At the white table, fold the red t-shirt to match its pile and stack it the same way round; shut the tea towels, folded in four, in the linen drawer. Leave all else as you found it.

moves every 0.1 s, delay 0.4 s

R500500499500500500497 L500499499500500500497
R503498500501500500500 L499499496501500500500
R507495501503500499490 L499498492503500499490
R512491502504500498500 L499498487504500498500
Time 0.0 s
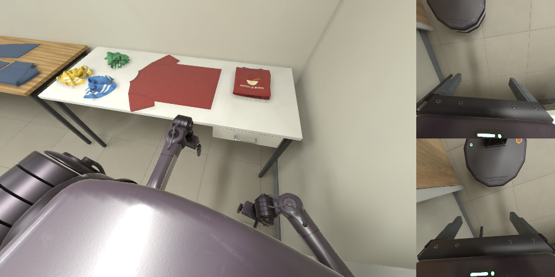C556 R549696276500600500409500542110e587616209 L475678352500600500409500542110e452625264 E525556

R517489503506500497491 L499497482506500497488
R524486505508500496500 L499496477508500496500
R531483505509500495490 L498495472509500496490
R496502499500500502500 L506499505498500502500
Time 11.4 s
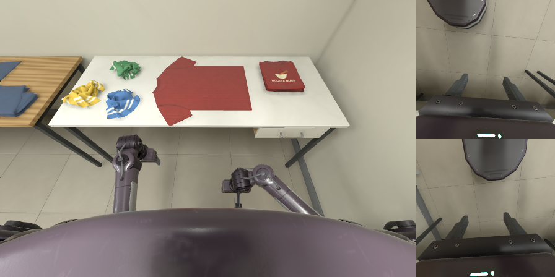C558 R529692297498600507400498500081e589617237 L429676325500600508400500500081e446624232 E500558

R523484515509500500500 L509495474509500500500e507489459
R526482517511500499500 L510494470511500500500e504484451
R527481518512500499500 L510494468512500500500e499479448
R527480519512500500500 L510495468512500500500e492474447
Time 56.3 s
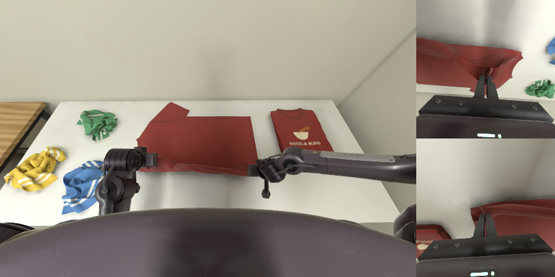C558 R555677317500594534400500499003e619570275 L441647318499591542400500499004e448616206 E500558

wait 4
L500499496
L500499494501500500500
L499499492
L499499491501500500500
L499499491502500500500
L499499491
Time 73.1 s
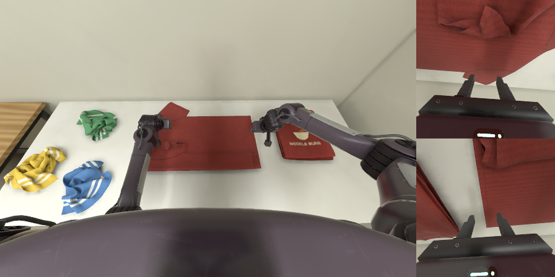C558 R567674372500592540400500499050e605581285 L441670379499582557400500499050e442622256 E500558

hold
L500499494500500500496
L500498489499500500489
L500498484
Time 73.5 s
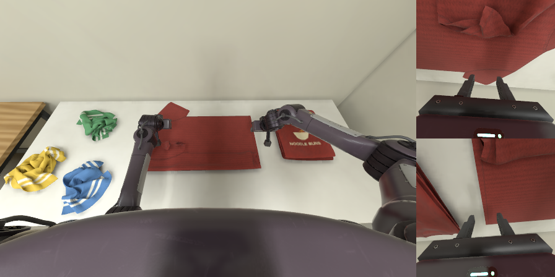C558 R567673372499591542400500500050e606581284 L441670379499582557400500499050e442622256 E500558

L500499480499500500477
L500499475498500500500
L500500472497500500487
L500503470
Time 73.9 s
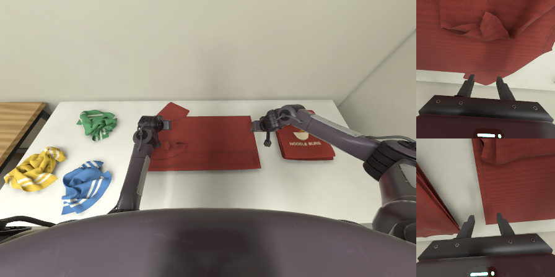C558 R567673372499591542400500500050e606581284 L442670376499582557400500499050e442622254 E500558

L501507470498500500495
L501510471498500500500
L501513473498500500496
L501515474
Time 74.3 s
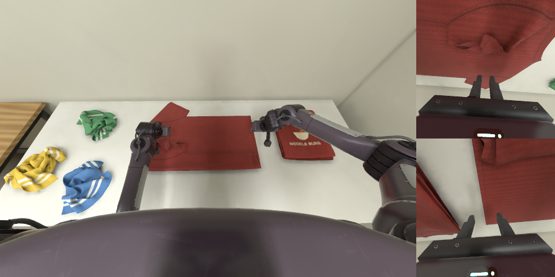C558 R567673372499591542400500500050e606581284 L442670365499584554400500499017e442624246 E500558

L501516476499500499494
L501514479
L501512482499500500500
L501509486
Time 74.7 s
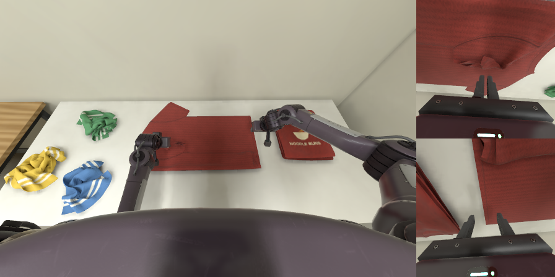C558 R567673372499591542400500500050e606581284 L443675353499586552400500499006e441624235 E500558

L500506490499500500500
hold
L499500498
hold
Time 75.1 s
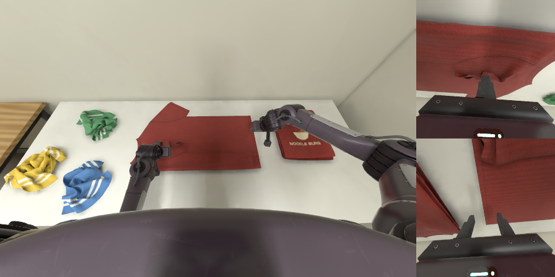C558 R567673373499591542400500500050e606581284 L443681345500586551400500499000e441623227 E500558

hold
L498502500
L496504501
L494506503
L492509504
L491511506
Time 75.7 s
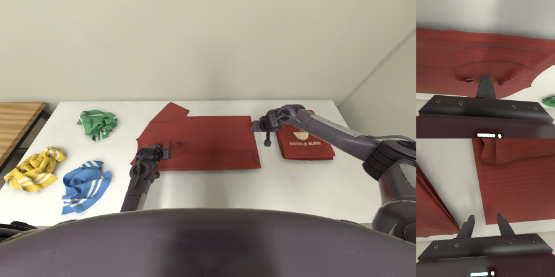C558 R567673373499591542400500500050e606581284 L443682343500587550400500499000e441623225 E500558

L489513507
L491511511499500500500
L494508514497500500500
L496504516495500500500
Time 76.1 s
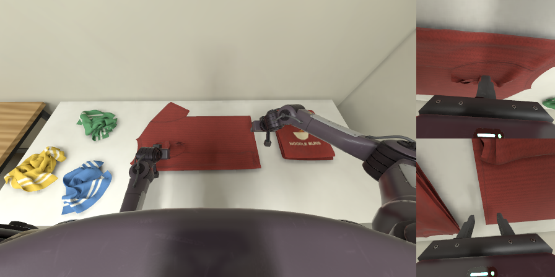C558 R567673373499591542400500500050e606581284 L441685344500587550400500499000e441623227 E500558

L498502517494500500500
L500501517492500500500
L501501517491500500500
L501500517491500500500
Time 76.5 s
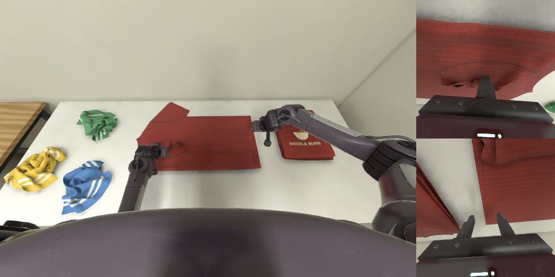C558 R567673373499591542400500500050e606581284 L438690350500588548400500499000e441624234 E500558

L501499516491500500500
L501499516492500500500
L501499517494500500500
L501499518496500500500
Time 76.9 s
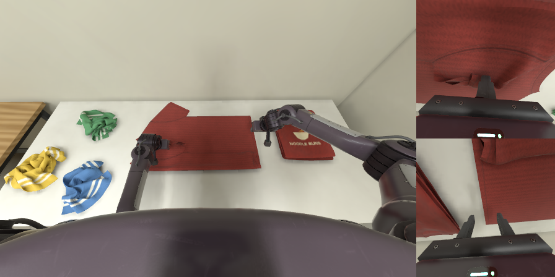C558 R567673372499591542400500499050e606581284 L437691357500593538400500499000e441623247 E500558

L502499518498500500500
L502500518498500500500
L502500518
L502499518499500500500
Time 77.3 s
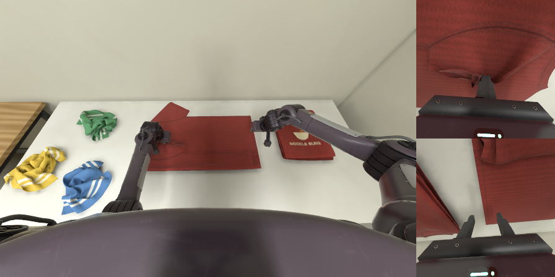C558 R567673372499591542400500499050e606581284 L438691365500597526400500499000e441620261 E500558

L502498518
L502495518502500500500
L502492517506500500500
L502489515509500500500
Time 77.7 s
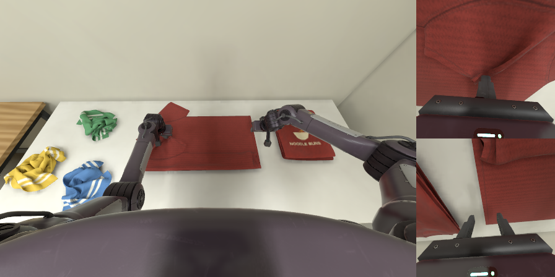C558 R567673372499591542400500500050e606581284 L439692374500597523400500499000e441615273 E500558

L501487513510500500513
L501485512511500500500
L500483512511500500525
L500483510510500500500
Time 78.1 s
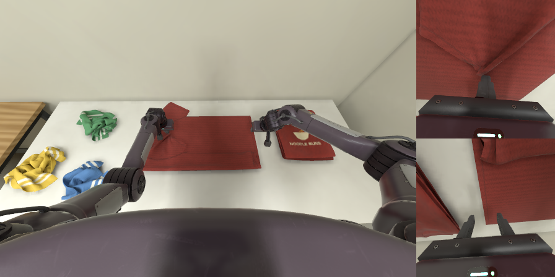C558 R567673372499591542400500499050e606581283 L440690382499597526400500499000e441610280 E500558

L500483510510500500538
L500483510510500500500
L500482510510500500521
L500485508509500500500
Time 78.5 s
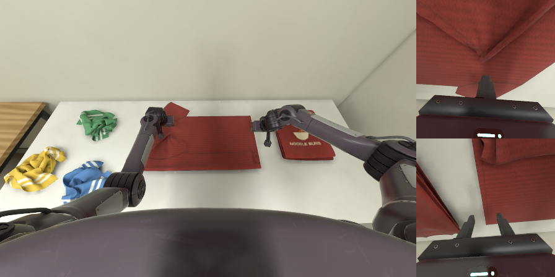C558 R567673372499591542400500500050e607581284 L441684388499591541400500499000e441613277 E500558

L500488506508500500504
L500490505506500500500
L500493503504500500500
hold
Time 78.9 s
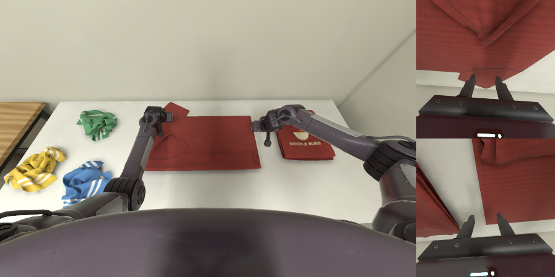C558 R567673372499591542400500500050e606581284 L441677393499584554400499499046e441615274 E500558

L499498499
hold
hold
hold
